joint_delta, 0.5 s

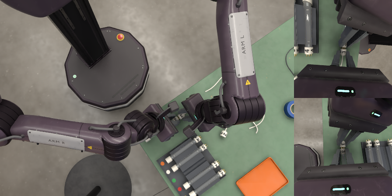R joints 30 27 -49 87 -51 -30 20, 508 -6 20, 28 50 -82, 96 -16 23, 17. L joints 70 5 -90 40 -78 7 26, 519 32 18, -25 -22 -94, -96 15 22, 18. Torso joints 778. Camera 486 -112 785, -12 12 -99, 68 73 0

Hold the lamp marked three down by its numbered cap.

R505486494483507505492484 L502475472477521539500482 T498
